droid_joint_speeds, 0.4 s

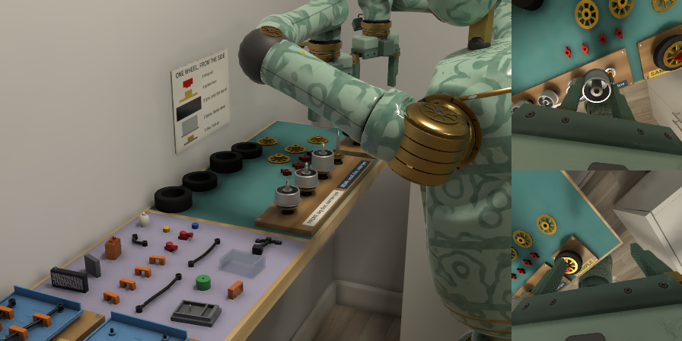R joints 138 61 -108 109 -111 118 -155, 482 -314 131, 0 0 -100, -32 -95 0, 110. L joints 123 3 -88 87 146 -116 98, 465 -53 129, 0 1 -100, -43 -90 0, 44. Torso joints 195. Camera -271 1196 558, 55 -75 -36, -81 -59 -1

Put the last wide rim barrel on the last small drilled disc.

[0.00, 0.00, 0.00, 0.00, 0.00, 0.00, 0.00, 0.00, 0.02, -0.18, -0.02, -0.07, -0.02, 0.07, 0.07, 0.67, 0.000]
